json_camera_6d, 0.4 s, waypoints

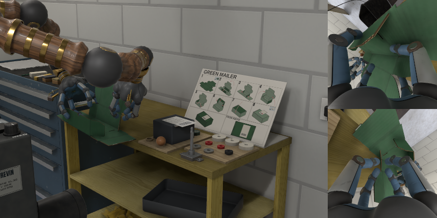R -168 15 1738, -32 71 63, -62 -65 43, 29, tips 0 -24 179, 24 -1 179, 0 24 179, -24 0 179. L -352 6 1941, 52 79 -32, -47 58 66, 74, tips 0 43 179, 89 7 179, 0 -50 179, -72 4 179. Base. Camera 573, 0 -96 -27
{"right": {"position": [-0.168, 0.015, 1.738], "rotation": [-0.718, 0.251, -0.650, -0.620, -0.655, 0.432], "gripper": 0.029, "thumb": [0.000, -0.024, 0.179], "index": [0.024, -0.001, 0.179], "middle": [0.000, 0.024, 0.179], "ring": [-0.024, 0.000, 0.179]}, "left": {"position": [-0.352, 0.006, 1.941], "rotation": [-0.712, 0.196, -0.674, -0.470, 0.581, 0.665], "gripper": 0.074, "thumb": [0.000, 0.043, 0.179], "index": [0.089, 0.007, 0.179], "middle": [0.000, -0.050, 0.179], "ring": [-0.072, 0.004, 0.179]}, "base": [0.000, 0.000, 0.000]}

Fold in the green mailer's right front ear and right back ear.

{"right": {"position": [-0.170, 0.015, 1.730], "rotation": [-0.712, 0.256, -0.653, -0.621, -0.664, 0.417], "gripper": 0.029, "thumb": [0.000, -0.024, 0.179], "index": [0.025, 0.000, 0.179], "middle": [0.000, 0.024, 0.179], "ring": [-0.025, 0.000, 0.179]}, "left": {"position": [-0.352, 0.011, 1.942], "rotation": [-0.714, 0.189, -0.674, -0.467, 0.589, 0.660], "gripper": 0.089, "thumb": [0.000, 0.059, 0.182], "index": [0.078, 0.008, 0.180], "middle": [0.000, -0.050, 0.179], "ring": [-0.066, 0.001, 0.179]}, "base": [0.000, 0.000, 0.000]}
